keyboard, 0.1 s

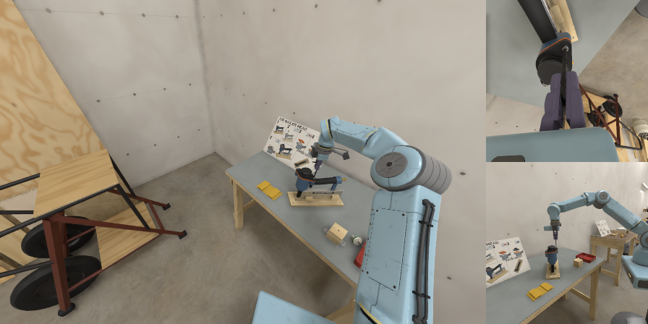R 346 491 574, 0 100 -1, -14 -1 -99, 4. Camera 1583, 0 63 78, 100 0 0

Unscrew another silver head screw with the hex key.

> w1 e11 x4
